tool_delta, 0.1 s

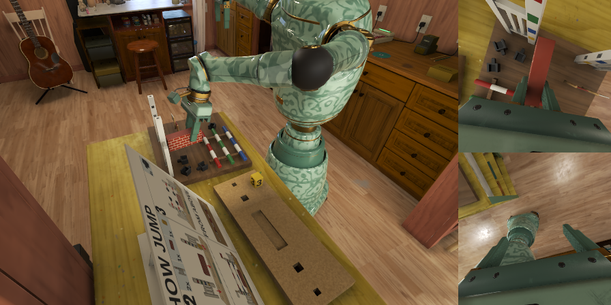R -31 273 1147, 0 100 0, -32 0 95, 110. L -123 478 641, -24 96 -14, -51 0 86, 27. Base. Camera 559, 0 65 76, 100 1 0

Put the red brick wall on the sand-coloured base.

R500500500500500500500 L475462476505499480474 B500500500
